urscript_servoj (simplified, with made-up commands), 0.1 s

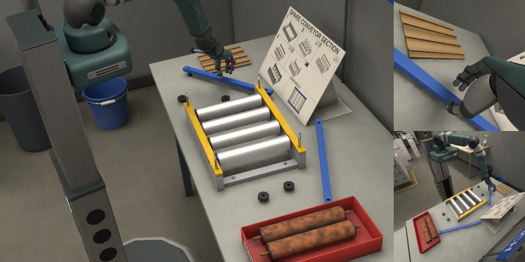R joints -26 89 71 -17 0, 600 285 62, 0 0 -100, 89 45 0, 33, tips 15 23 124, 23 71 125, 6 71 125. Torso joints 936. Base. Camera -207 -1425 1220, 28 75 -60, 89 -44 -12
servoj([-0.4604, 1.5467, 1.2426, -0.2904, -0.0030])
rq_move(167)
set_thumb([0.015, 0.023, 0.124])
set_index([0.023, 0.071, 0.125])
set_middle([0.006, 0.071, 0.125])
set_torso([0.936])
set_base([0.000, 0.000, 0.0000])

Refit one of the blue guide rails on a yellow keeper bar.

servoj([-0.4604, 1.5695, 1.2175, -0.2897, -0.0023])
